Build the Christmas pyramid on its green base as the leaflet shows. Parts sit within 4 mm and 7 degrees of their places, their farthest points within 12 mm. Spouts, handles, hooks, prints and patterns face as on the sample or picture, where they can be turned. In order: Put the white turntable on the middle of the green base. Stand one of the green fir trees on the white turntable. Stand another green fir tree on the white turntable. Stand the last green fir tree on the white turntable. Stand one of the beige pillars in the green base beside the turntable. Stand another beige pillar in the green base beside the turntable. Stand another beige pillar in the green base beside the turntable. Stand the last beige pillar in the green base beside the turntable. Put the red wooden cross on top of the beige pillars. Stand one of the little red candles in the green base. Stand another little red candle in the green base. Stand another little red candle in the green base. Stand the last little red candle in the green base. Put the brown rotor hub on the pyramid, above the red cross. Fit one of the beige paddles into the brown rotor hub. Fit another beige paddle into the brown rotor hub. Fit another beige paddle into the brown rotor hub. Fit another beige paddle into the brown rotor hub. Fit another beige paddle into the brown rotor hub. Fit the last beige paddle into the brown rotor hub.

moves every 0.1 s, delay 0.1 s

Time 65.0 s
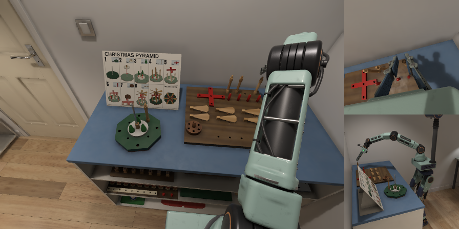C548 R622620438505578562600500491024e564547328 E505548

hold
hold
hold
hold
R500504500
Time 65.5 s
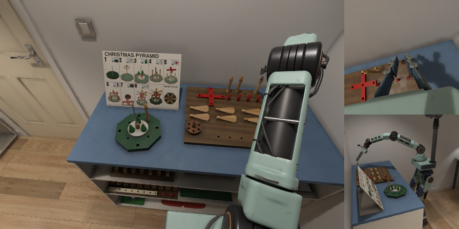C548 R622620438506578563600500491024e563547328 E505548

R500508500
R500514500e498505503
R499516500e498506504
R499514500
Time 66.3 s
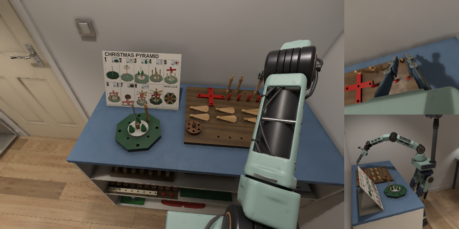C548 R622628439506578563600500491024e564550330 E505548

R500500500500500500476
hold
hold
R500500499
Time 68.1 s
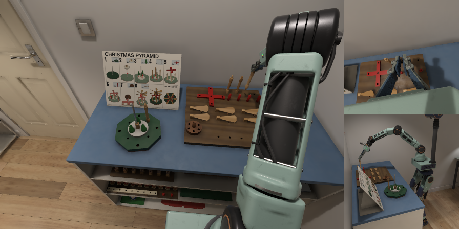C548 R595608430497577564600499506009e548525317 E505548

R443479482499490501500
R443479482499490500500
R442481483499490500500
R441482483499490500500
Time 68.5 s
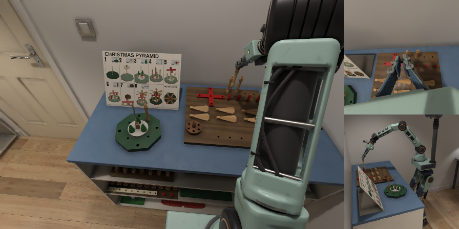C548 R571599422488577562598499520009e539514305 E505548

R441484482500490501500
R441485481500490501500
R443487482499490500500
R441488483499489500500
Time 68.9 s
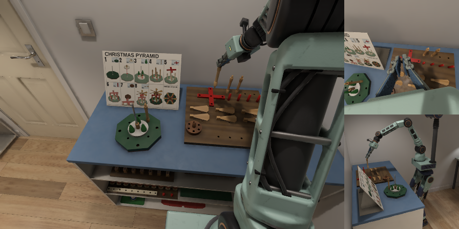C548 R545592414479577560594500534009e533507293 E505548

R441490482499489501500e487492480
R441491481500490501500
R440493482500490500500
R441495482500490500500
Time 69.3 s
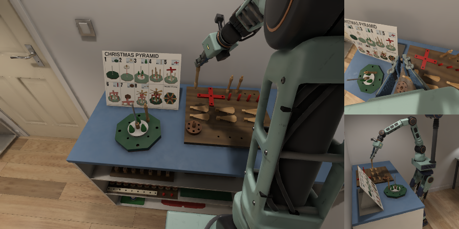C548 R519588405470577556588500548009e528503284 E505548

R441497482499490501500
R442497481499490501500
R440499481500489500500
R441500481500489500500
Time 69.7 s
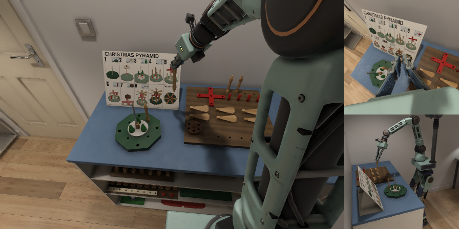C548 R493586397462578550579500561009e525502280 E505548

R441502481500490500500
R441503482500490501500
R441508481500490501500
R442512482500490500500
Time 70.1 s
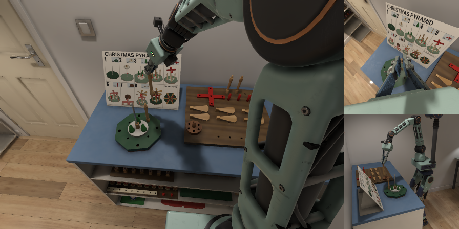C548 R467587389454577544569500572009e521502280 E505548

R446522483500491500500
R454531485500492501500e482508514
R468542489500494501500
R482548493500497500500
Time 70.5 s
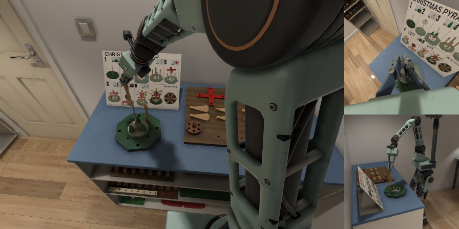C548 R445599382449577538559500581009e514506286 E505548

R494546497500499500500
R500540499
R502528500
R502517500
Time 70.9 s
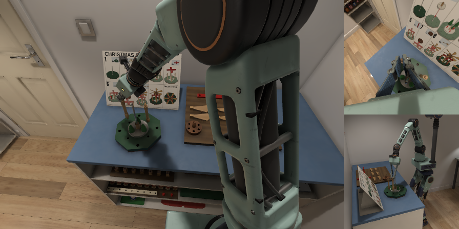C548 R442617380448577537558500582009e513510295 E505548

R501507500
hold
hold
hold
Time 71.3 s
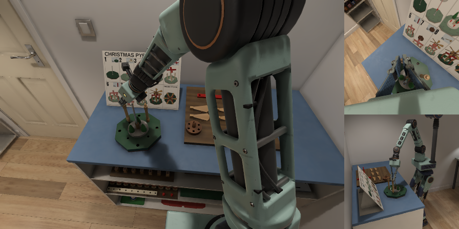C548 R442620380448577537558500582009e513511297 E505548

R500502501
R499504501
R499506501
R500507500
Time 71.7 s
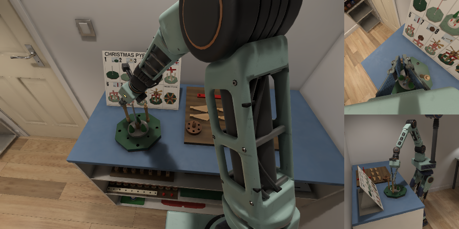C548 R442622381448577537558500582009e513512298 E505548

R500509500
R501511500
R500515499
R500518499499500499500
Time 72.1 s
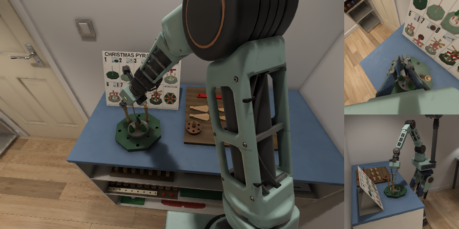C548 R442625381448577537558500582009e515513301 E505548

R500519499
R501517499
Re496505506
R501516499
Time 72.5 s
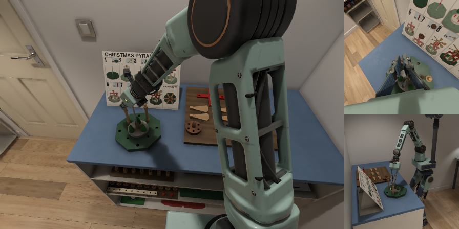C548 R441627382447576538558500582009e516514304 E505548

hold
hold
R500511499
R500507499
